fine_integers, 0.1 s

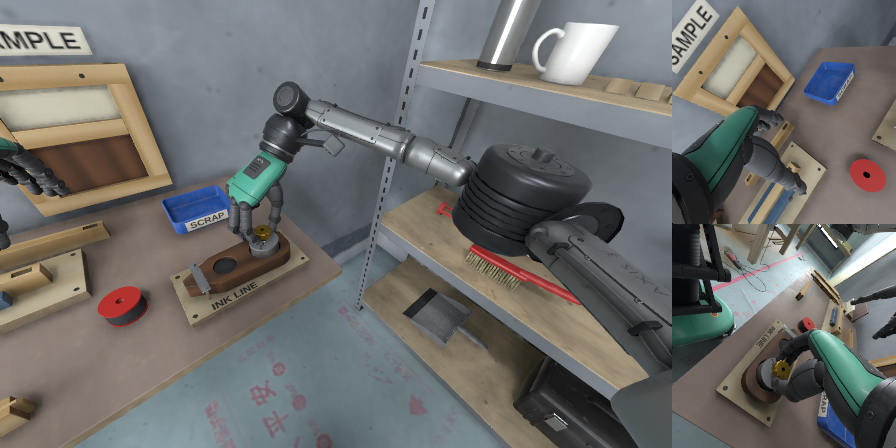R 574 3 79, -1 1 -100, -56 83 1, 23, tips 16 27 124, 24 66 125, 7 66 124, -10 42 56, -22 42 51. L 575 300 158, 0 0 -100, -100 2 0, 96, tips 15 12 123, 21 -106 124, 4 -106 125, -13 -107 122, -28 -104 102. Base. Camera 215 -24 392, 73 -23 -64, -24 -97 7
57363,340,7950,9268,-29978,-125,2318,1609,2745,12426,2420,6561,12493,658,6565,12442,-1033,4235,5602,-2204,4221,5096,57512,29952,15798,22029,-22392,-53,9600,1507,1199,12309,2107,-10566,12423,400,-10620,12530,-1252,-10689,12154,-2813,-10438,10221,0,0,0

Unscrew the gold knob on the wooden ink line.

57429,439,8003,15326,-27444,-41,809,1673,4379,11997,2274,5688,12238,627,5952,12254,-1056,4257,5587,-2166,4222,5079,57470,29987,15771,22020,-22388,-42,9600,1507,1199,12309,2107,-10566,12423,400,-10620,12530,-1252,-10689,12154,-2813,-10438,10221,1,-16,-1
